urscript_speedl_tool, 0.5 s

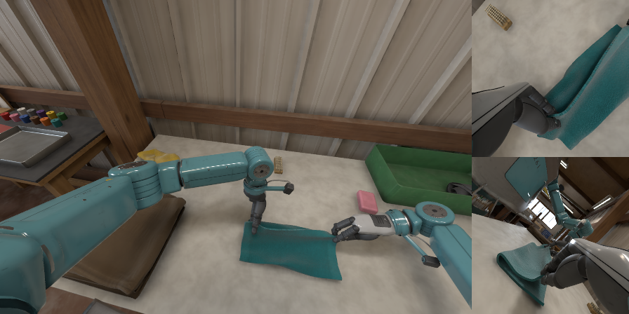R 293 528 236, -53 85 5, -84 -53 9, 0, tips 13 39 125, 22 48 125, 5 44 124. L 58 532 267, -15 71 -69, -16 -71 -69, 0, tips 15 -36 125, 22 -49 125, 4 -49 126. Base. Head 18 42. Camera 580, 0 67 74, 100 0 0

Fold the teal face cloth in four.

speedl(in_tool([-0.035, -0.030, 0.033, -0.05, -0.01, 0.03]), a=5) # right
rq_move(255) # right
set_thumb([0.000, 0.000, 0.000]) # right
set_index([0.000, 0.000, 0.000]) # right
set_middle([0.000, 0.000, 0.000]) # right
speedl(in_tool([0.000, -0.042, 0.005, -0.09, -0.01, -0.01]), a=5) # left
rq_move(254) # left
set_thumb([0.000, 0.000, 0.000]) # left
set_index([0.000, 0.000, 0.000]) # left
set_middle([0.000, 0.000, 0.000]) # left
set_base([0.000, 0.000, 0.000])
set_head([0.00, 0.00])
